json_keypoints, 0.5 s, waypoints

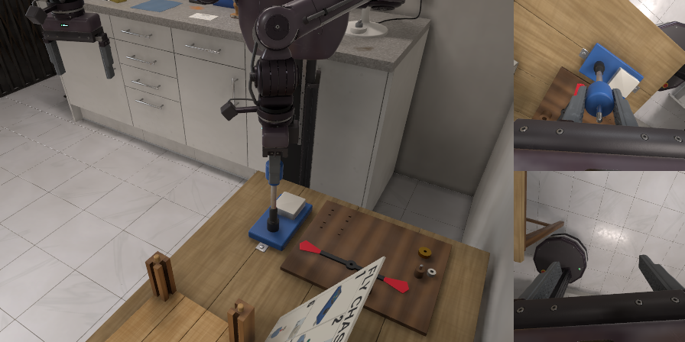R 415 -428 1125, 0 0 -100, 0 -100 0, 110. L 526 19 984, 0 0 -100, -99 -16 0, 35. Base. Camera 1183 109 1480, -79 -15 -60, -18 98 -1
{"right": {"points": [415.8, -428.6, 1244.7, 415.4, -363.4, 1124.8, 415.4, -493.4, 1124.6]}, "left": {"points": [526.5, 18.2, 1104.3, 499.0, 14.2, 984.4, 552.8, 22.8, 984.2]}, "base": [0.0, 0.0, 0.000]}

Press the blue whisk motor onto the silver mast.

{"right": {"points": [414.2, -429.0, 1244.9, 413.9, -363.7, 1125.0, 414.0, -493.7, 1124.7]}, "left": {"points": [525.7, 17.7, 1110.0, 490.4, 12.4, 990.1, 559.7, 23.3, 989.8]}, "base": [-0.2, 0.2, 0.000]}
